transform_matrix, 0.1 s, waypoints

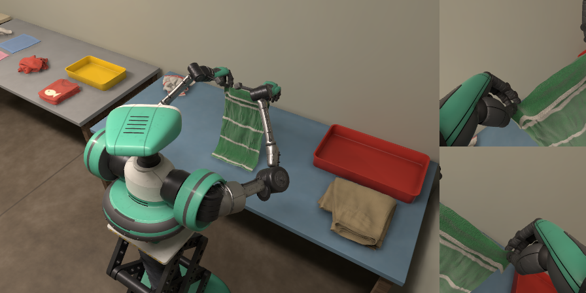R 657 -113 393, 35 11 -93, 93 10 36, 0, tips 15 45 122, 22 56 126, 4 52 125, -12 47 122, -27 49 109. L 656 87 391, 34 -12 -93, -92 14 -36, 0, tips 14 -50 120, 24 -58 126, 4 -60 127, -13 -50 122, -27 -52 109. Base. Camera -497 -650 1296, 60 41 -68, 55 -84 -3
right matrix: -0.132 0.929 0.346 0.657 0.989 0.099 0.112 -0.113 0.070 0.357 -0.932 0.393; gripper: 0.000; thumb: 0.015 0.045 0.122; index: 0.022 0.056 0.126; middle: 0.004 0.052 0.125; ring: -0.012 0.047 0.122; little: -0.027 0.049 0.109
left matrix: -0.171 -0.924 0.344 0.656 -0.983 0.136 -0.121 0.087 0.065 -0.358 -0.931 0.391; gripper: 0.000; thumb: 0.014 -0.050 0.120; index: 0.024 -0.058 0.126; middle: 0.004 -0.060 0.127; ring: -0.013 -0.050 0.122; little: -0.027 -0.052 0.109
base: 0.000 0.000 0.000

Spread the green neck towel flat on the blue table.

right matrix: -0.121 0.946 0.301 0.675 0.990 0.096 0.099 -0.114 0.065 0.310 -0.949 0.379; thumb: 0.021 0.079 0.100; index: 0.019 0.029 0.113; middle: 0.005 0.040 0.119; ring: -0.012 0.049 0.122; little: -0.027 0.050 0.109
left matrix: -0.164 -0.940 0.300 0.674 -0.984 0.136 -0.112 0.088 0.065 -0.313 -0.947 0.379; thumb: 0.020 -0.078 0.102; index: 0.020 -0.035 0.115; middle: 0.005 -0.043 0.119
